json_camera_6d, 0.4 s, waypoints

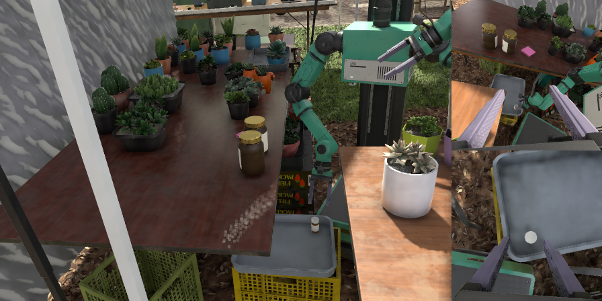R 399 217 1697, -6 98 16, -90 -13 42, 60. L 526 -276 1310, -71 48 52, 1 -73 68, 80. Camera 1443, -10 -88 -47
{"right": {"position": [0.399, 0.217, 1.697], "rotation": [-0.436, 0.121, -0.892, -0.898, -0.129, 0.421], "gripper": 0.060}, "left": {"position": [0.526, -0.276, 1.310], "rotation": [-0.703, -0.489, -0.516, 0.008, -0.731, 0.682], "gripper": 0.080}}

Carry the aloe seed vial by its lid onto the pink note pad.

{"right": {"position": [0.396, 0.243, 1.732], "rotation": [-0.468, 0.113, -0.877, -0.881, -0.139, 0.452], "gripper": 0.060}, "left": {"position": [0.526, -0.276, 1.310], "rotation": [-0.703, -0.489, -0.516, 0.008, -0.731, 0.682], "gripper": 0.080}}
